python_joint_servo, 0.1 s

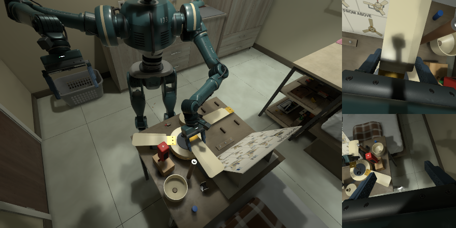R joints -17 108 32 121 -85 54 25, 474 -301 1238, 64 22 -74, 33 -94 1, 110. L joints 55 22 -67 80 -150 82 70, 593 140 921, 45 16 -88, 31 -95 -1, 75. Torso joints 495. Base. Camera 932 -88 1607, -62 16 -77, 21 98 4
right.servo_j([-0.294, 1.884, 0.567, 2.111, -1.481, 0.940, 0.433])
right.gripper.move(0.110)
left.servo_j([0.958, 0.386, -1.169, 1.390, -2.619, 1.425, 1.227])
left.gripper.move(0.075)
torso.move(0.495)
base.move(0.000, 0.000, 0.000)

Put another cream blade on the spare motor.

right.servo_j([-0.295, 1.884, 0.567, 2.111, -1.480, 0.939, 0.432])
left.servo_j([1.001, 0.302, -1.178, 1.136, -2.599, 1.284, 1.135])
left.gripper.move(0.066)
